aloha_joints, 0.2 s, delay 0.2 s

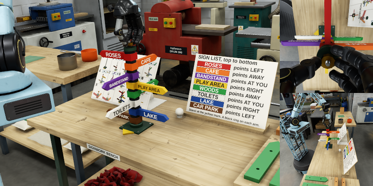R joints -70 34 -73 113 38 61 -37, 607 137 423, 0 -1 -100, 96 29 0, 25, tips 0 -22 175, 30 17 177, 0 26 179, -30 18 177. Torso joints 585. Base. Camera -79 -1100 711, 47 81 -36, 85 -53 -7
[-1.213, 0.602, -1.272, 1.971, 0.657, 1.072, -0.646, 0.17, 0.000, -0.022, 0.175, 0.030, 0.017, 0.177, 0.000, 0.026, 0.179, -0.030, 0.018, 0.177, 0.585, 0.000, 0.000, 0.000]

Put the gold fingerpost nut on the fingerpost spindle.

[-1.274, 0.761, -1.436, 1.971, 0.819, 1.193, 0.015, 0.07, 0.000, -0.015, 0.173, 0.030, 0.017, 0.177, 0.000, 0.017, 0.177, -0.030, 0.017, 0.177, 0.585, 0.000, 0.000, 0.000]
